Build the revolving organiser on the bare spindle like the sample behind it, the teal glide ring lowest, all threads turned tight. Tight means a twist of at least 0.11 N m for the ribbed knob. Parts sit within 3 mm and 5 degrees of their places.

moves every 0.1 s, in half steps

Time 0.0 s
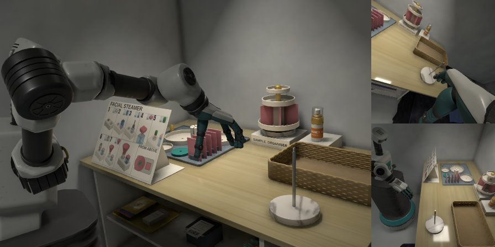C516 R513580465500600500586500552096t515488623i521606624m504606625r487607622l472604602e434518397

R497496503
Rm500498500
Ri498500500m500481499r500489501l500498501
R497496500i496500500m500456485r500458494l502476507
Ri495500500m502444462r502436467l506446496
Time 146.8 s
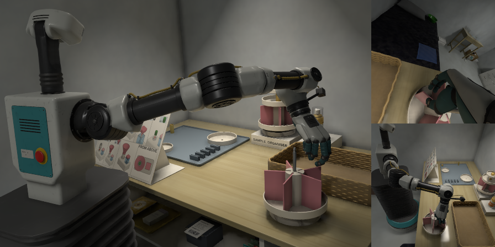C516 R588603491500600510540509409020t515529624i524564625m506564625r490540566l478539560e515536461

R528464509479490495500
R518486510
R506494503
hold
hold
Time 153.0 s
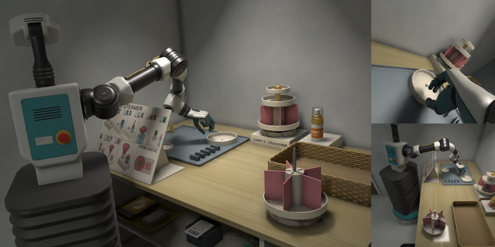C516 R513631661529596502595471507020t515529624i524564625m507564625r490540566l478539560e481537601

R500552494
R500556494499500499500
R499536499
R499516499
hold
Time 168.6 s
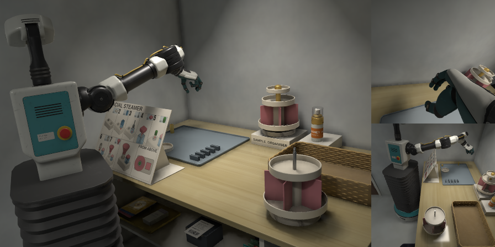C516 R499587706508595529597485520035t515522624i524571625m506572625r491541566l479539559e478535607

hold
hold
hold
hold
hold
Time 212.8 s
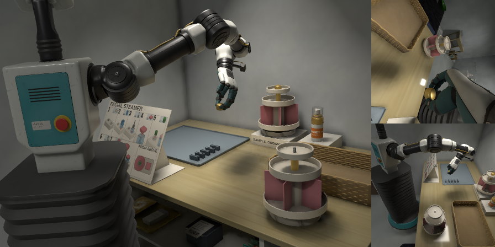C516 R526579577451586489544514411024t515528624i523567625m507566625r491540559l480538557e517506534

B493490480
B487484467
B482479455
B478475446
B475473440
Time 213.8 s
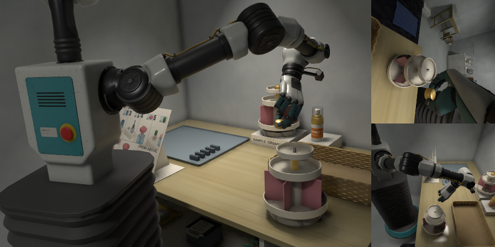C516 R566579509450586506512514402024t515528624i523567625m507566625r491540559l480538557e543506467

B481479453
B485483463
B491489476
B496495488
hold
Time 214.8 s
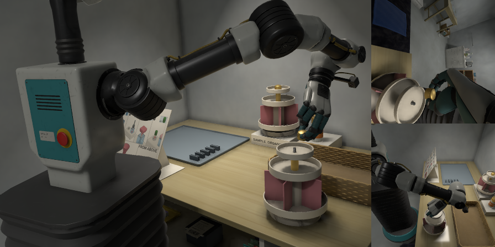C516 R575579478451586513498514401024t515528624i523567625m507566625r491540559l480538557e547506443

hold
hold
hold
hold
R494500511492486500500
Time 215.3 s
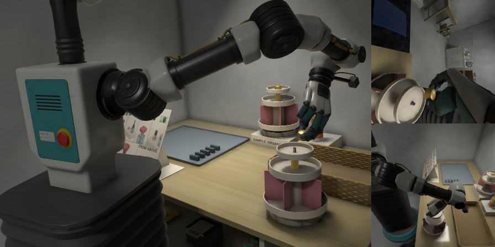C516 R575579478451586513498514401024t515528624i523567625m507566625r491540559l480538557e547506443

R490506524486474500500
R486510535482466501500
R485512539482466501500
R485512539482464501500
R484512538483466500500
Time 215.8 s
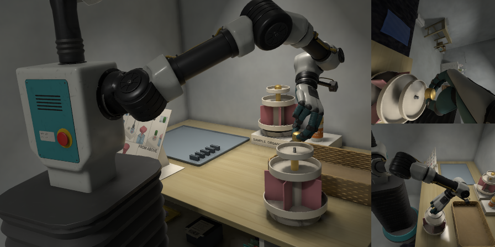C516 R572582485450586488523500403024t515528624i523567625m507566625r491540559l480538557e544503462

R488508525489478500500
hold
hold
hold
hold
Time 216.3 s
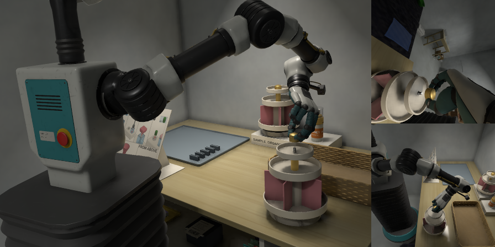C516 R571583488452585479533495406024t515528624i523567625m507566625r491540559l480538557e542503469

hold
hold
hold
R497512500
R499528499
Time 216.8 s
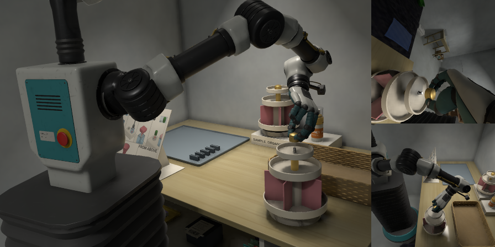C516 R571584488452585479533495406024t515528624i523567625m507566625r491540559l480538557e542503469

R499534499
R497526500
hold
R496504498
R496500498501500501500
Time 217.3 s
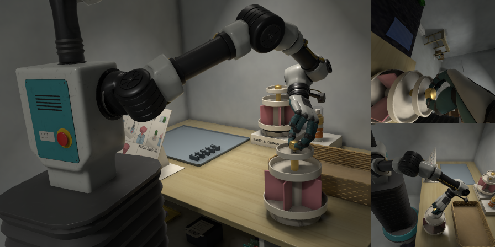C516 R571590488452585479533495406023t515529624i523567625m507567624r491540559l480538557e543506471

hold
hold
R496496498504500493500t500501500i501502501m500501501r499500507l499501503
R493496498506500486500t500504499i501500500m500499500r499500505l499501501
R493494498507506485500i500499500r499501502l500501499
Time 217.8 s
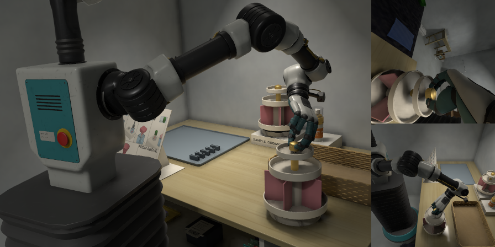C516 R571590488455587481532496406025t515528624i524568625m507569626r490540563l479539559e543505469

R494494497506512486500i499497499m500496498r500501498
R497494497504522490500m500496499l501500497
R497494497502532496500r500501498l500501498
R497494497501538499500i500498500r500501498
R497496497500540500500l500501499
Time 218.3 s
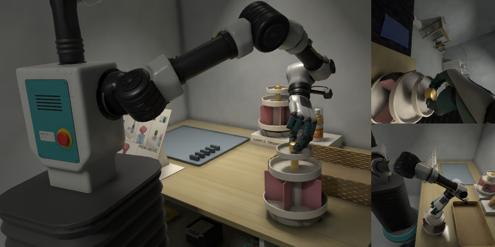C516 R571590487458590492513497401025t515529624i523568625m507568625r490541561l479540555e544505465

R499496496500540500500t501505499r500500499l500501499
R499496496500542500500t501504499r500500499
R497496497500542500500
R496496496500542500500
R496496496500540500500
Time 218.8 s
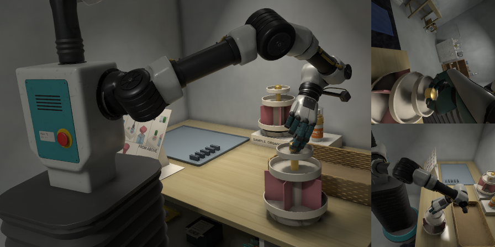C516 R571590487458591506478496402025t515529624i524568625m507568626r490541559l478541554e547510460

R496496496500540500500
R496496496501542499500
R496496496501542499500
R496496496501542501500
R496496496501538501500
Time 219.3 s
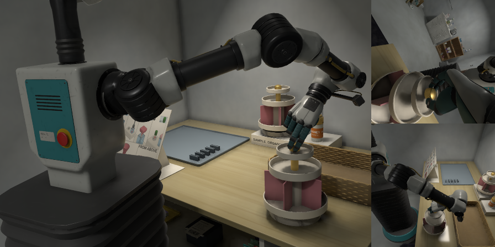C516 R571590487463590520446497416025t516529624i524568625m507568625r490541559l478541554e549513453

R497496497500526500500
hold
hold
hold
Rt500502500i500499500m500498499
R497494500501498499500t500499500i500499500m500499500
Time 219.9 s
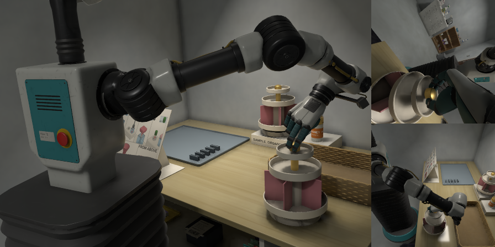C516 R571590487465590524437497422025t515528624i524568625m507568626r490541559l478541554e549514450

R497494500502486496500t500498500i500502500m500502500
R496494501503472492500t500497500i500503500m500503500
R496494501503462489500
R496496501503458489500t500498500i500501500
R496496501503458489500t500498500r500500502l500500502
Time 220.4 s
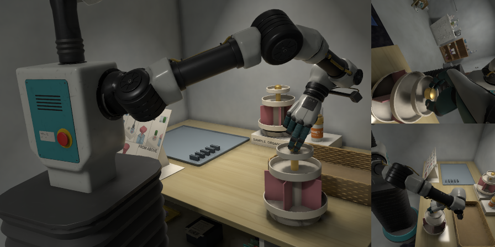C516 R571590487466592519456502410031t515525624i524571626m507571626r490541559l478541554e548510452

R496496501503460489500t500498500
R494496500503460489500
R494496500503460489500r500500502l500500502
R494496500503460489500m499499500
R494496500503460489500r500500502
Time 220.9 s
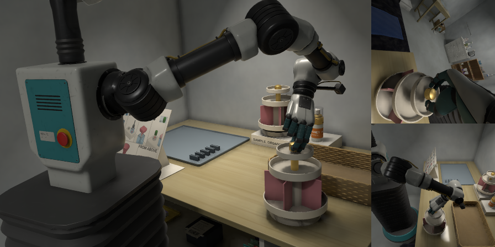C516 R571590487470595510489507401033t515524624i524571626m507571626r490541562l478541557e546504452

R494496500503460489500r500500502l500500501
R496496501503460489500r500500502
R496496501503460489500
R494496500503460489500r500499501l501499501
R494496500503460489500r500499501
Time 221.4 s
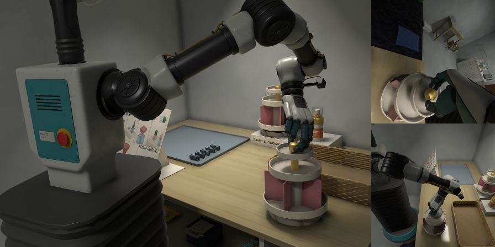C516 R571590487476597503524509403032t515524624i524571626m506571626r490541565l478541558e544499451

R494496500503460489500
R494496500503460489500
R494496500503460489500l500499501
R494496500505460487500
R494498500505460487500
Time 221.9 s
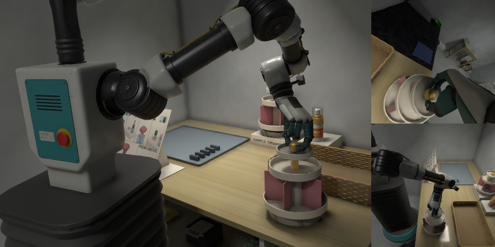C516 R571590487485599500556508418032t515524624i524571626m506571626r490540566l478539560e542496446

R494498500503462489500
R494498500503462489500
R494496500503460489500
R494496500503460489500
R496496498503460489500
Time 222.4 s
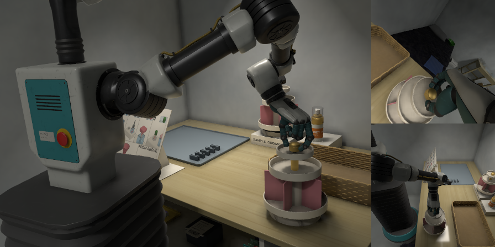C516 R570590487495600499581504441032t515524624i524571626m506570626r490540566l478539560e542498436

R496496498503462489500
R496498501502474493500
R496498501
hold
hold
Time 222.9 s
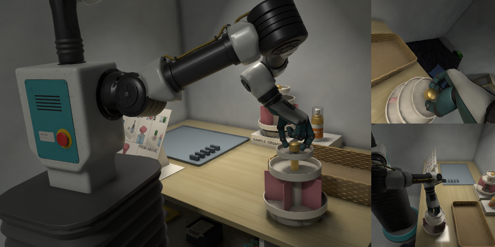C516 R570590487500600500590500457032t515524624i524571626m506570626r490540566l478539560e543504428

hold
hold
hold
R499498501
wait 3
R499498501501504499500t500504501i500494500m500495500
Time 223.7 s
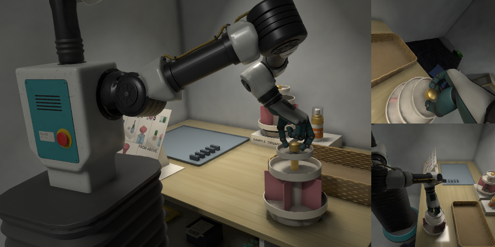C516 R570590487500600500590500456032t515524624i524571626m506570626r490540566l478539560e543504428

R499498501501508499500
R497498503500512500500t500504500i500494500m500494500
R497496503500522500500t500501500i500499500m500494500
R499496501500554500500t500506498i499497499m500498499l501500499
R499496501500586500500t501509498i499495499m500497498r500500497l501500497
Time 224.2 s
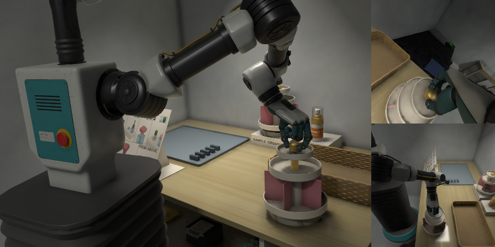C516 R570590486500600500575500434024t514526625i524565626m506564626r490540566l479539559e542497437

R498496504499606499500t501507499i499497499m500500499
R498496504500614500500t503507499i500497499m500499499r500500497
R499496501500614500500r500500497l500500497
R499496499501612501500i499495499m500496499
R499496499500612500500r500500497
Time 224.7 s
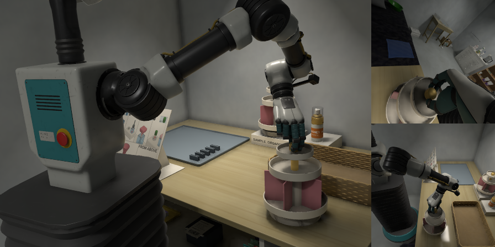C516 R570591487500600500492500400023t514528624i524566626m506565625r490540561l479539555e542497455

R499496499500612500500r500501498l500501498
R499496499500612500500m500497499r500501498
R499496499503614500500
R499496499503612500500
R497496497501612499500t502506498r499501499l500501499
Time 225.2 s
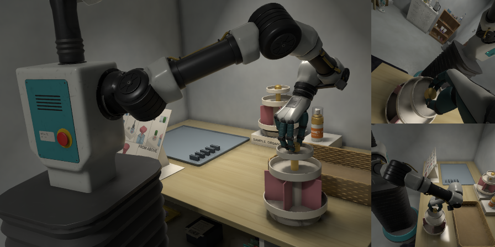C516 R571591487500600500414500448023t515528625i524566626m506565625r490541559l479540553e547507450

R496496498500610500500
R496496498500604500500
R496494498500570500500
hold
R496494501500506500500
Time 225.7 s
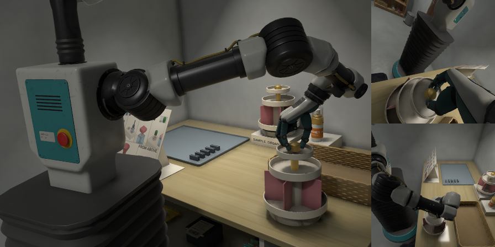C516 R571591487500600500400500505023t515527624i523566626m506565625r490542558l478541552e549515435

hold
hold
hold
R496494498501494499500t500504499i500498499m500499499
R496494498501482499500t499500500i500499500m500501500
R496494498499450499500t500498500i500502500m500502500
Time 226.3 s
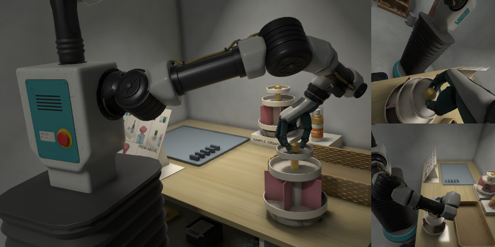C516 R571591487500600501400500500024t516527624i524566626m506565625r490542558l478541552e549515436

R497496500499418499500t500497500i500503500m500504500
R497496500499396499500i500503500
R497498500500392500500
R497496500500392500500t500501500i500501500m500501500r500500502l500500502
R497496497499394501500t500501500m500501500r500499504l500500503
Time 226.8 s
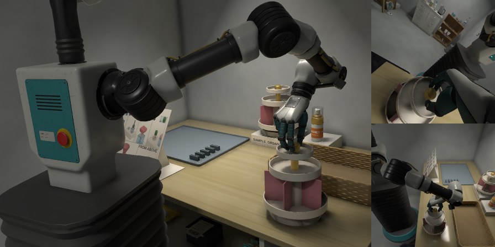C516 R571591487500600500430501429030t515524624i524569626m506568625r490542558l478541553e546506452

R497496497500392500500l500500503
R496496498500392500500r500500504l501498503
R497496500500392500500r500501503l501498503
R497496500499394499500r500500502l501499503
R497496500500394500500r500500502
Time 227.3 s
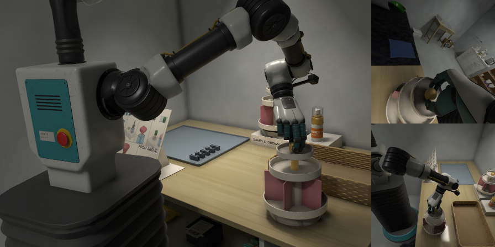C516 R571590487500600500505500400030t515525624i524570626m506569625r490541564l478539557e542496454

R497496500500394500500l500500502
R499496499500394500500
R497496500499400499500r500499501
R497496500500434497500
R497498500500472497500
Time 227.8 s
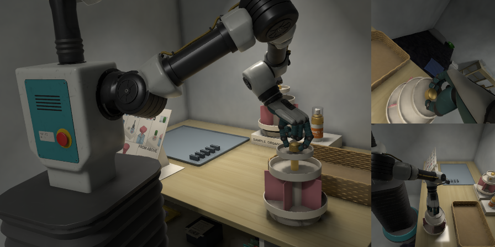C516 R570590487500600500582500442030t515525624i524570626m506569625r490540566l478539560e542497437

R499498501
hold
hold
R497496500500504500500t500505500i500494500m500496500
R499496499500506500500
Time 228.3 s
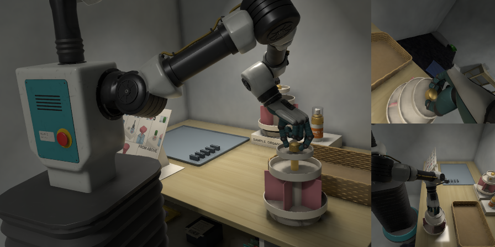C516 R571590487500600500583500444028t516526624i524569626m506569625r490540566l478539560e542498436

R499496499500512500500i500494500m500495500
R497498500500524500500i500498499m500500499
R497498500500560500500t500508498i499497499m500498499r500500498l501500498
R497498500500596500500r500500497
R497496503500618500500t501509498i499496499m500497500l501501497
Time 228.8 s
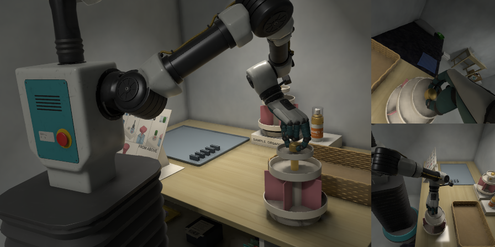C516 R570590487500600500556500417024t514527624i524565626m506566625r490540564l479539558e541494448

R499496501500622500500r500500497
R499496499501622501500i499495499m500497499r500500497l501500498
R499496499501622501500t503507499i499494499l500500498
R497496500501624499500r500500497l500500498
R497496500501624499500
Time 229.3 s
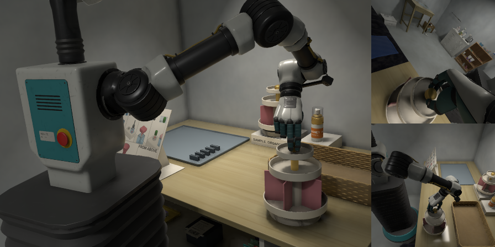C516 R571591487500600500467500406023t514528624i524566626m506566625r490540561l479540555e544502456

R496496498501624499500r500501498l500501498
R496496498501622501500
R496496498501624501500t502506498r500501499
R496496498500616500500t501505499i499495499m500498500r500501499
R496496498500576500500r500501500
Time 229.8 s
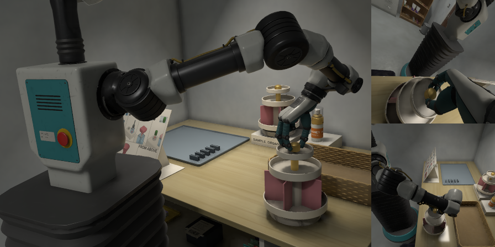C516 R571591487500600500401500490023t515528625i524566626m506566625r490541558l478541553e549513439

R496496501500534500500l501500501
Rm500499499r500500501
hold
Rt502507498i500497499
R497496500501496499500t501504499i500498499
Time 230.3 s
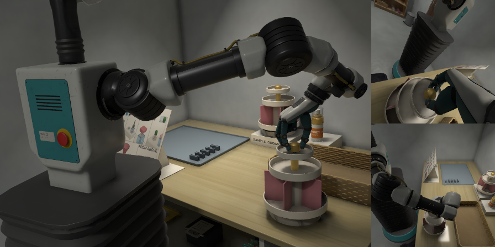C516 R571591487500600500400500505024t516527625i524565626m506565625r490542559l479541554e549515435

R496496498501492499500t499500500i499500500m500500501
R496494498500468500500t499497500i499502500m500502500
R496496498499434499500t499495500i500504500m500504500
R499496501499404499500m500504500
R497498503500392500500t500498500i500502500
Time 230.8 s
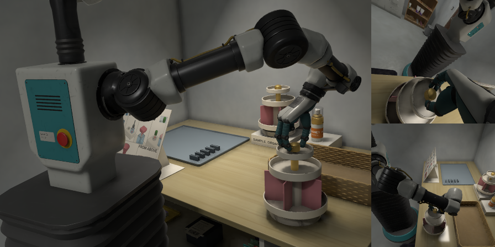C516 R571590487501600500406501467032t515523625i524569626m506569625r490542559l479541554e548510444

R497496500499392501500t500501500i500501500r500500502l500499502
R496496498500392500500r500499505l500499504
R497496497500394500500l500499504
R497496497500392500500i500499500r500498503l500499503
R497496500500392500500t500501500r500500502l500500502
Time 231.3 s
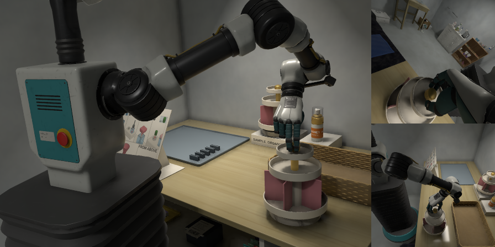C516 R571591487500600500468500405032t515524625i524570626m506570625r490540564l479539558e544501455

R497496500500392500500r500500502
R497496500499392499500
R497496500499392499500
R496496498500394500500
R497496497500394500500
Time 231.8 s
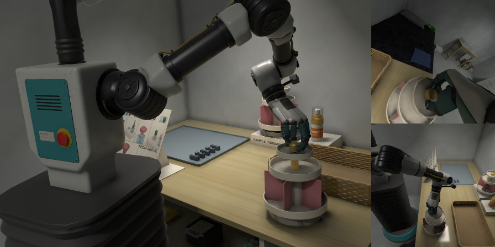C516 R571590487500600500548500412030t515524625i523569626m506570625r490540566l478540559e541494448

R497496500500416500500
R499496501500454497500
R499496501500486497500
hold
R497498503
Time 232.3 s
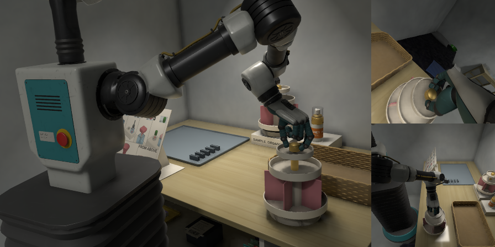C516 R570590487500600500583500445030t515524625i523569626m506570625r490540566l478540559e542498436

Rt500506500i500493500m500495500
R499498499500504500500
R499496499500508500500t500506500i500493500m500495500
R497496500500512500500t500504499i500497499m500499499
R496498501500524500500t500509497i499496498m500498498r500500498l501500498
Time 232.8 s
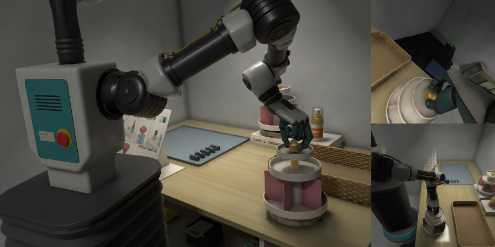C516 R571590487500600500581500441025t515526625i524564627m506567626r490540566l478540559e542497438

R497498500500558500500t501510497r500500497
R497496500499596501500t501508498m500497499l501500497
R497496500499618501500r500500497
R497496500500622500500i499495499r500500497l500500498
R496496498501624499500
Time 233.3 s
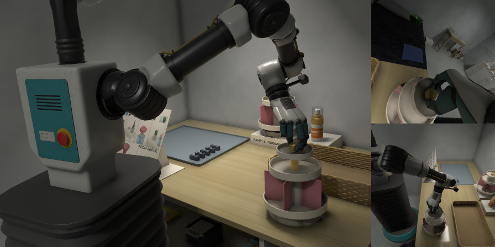C516 R571591487500600500518500402024t515528624i524565626m506567625r490540562l479540556e541496454

R496496498501622499500m500496499r500500497l500500498
R496496498501622501500
R494496500501624501500r500501498l500501498
R496496501503622500500
R496496501501624499500
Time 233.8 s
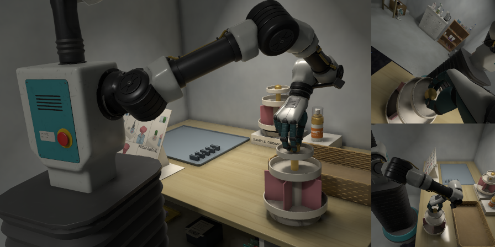C516 R571591487500600500424500435024t516528624i524565626m506567625r491541559l479540553e547507451

R496494501501624499500m500497499r499501499l500501499
R496496501500616500500
R496496501501576501500
R496496501500534500500
hold
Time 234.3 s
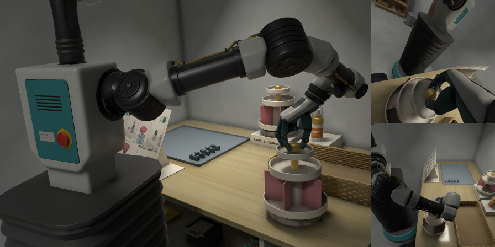C516 R571591487500600500400500505024t516527625i524565626m506567625r490542558l478541552e549515435

hold
hold
R496494501500494500500t499504499i500497499m500499500
R496494501500482500500t499500500i500500501m500501500
R496496501501448499500t500498500i500502500m500502500
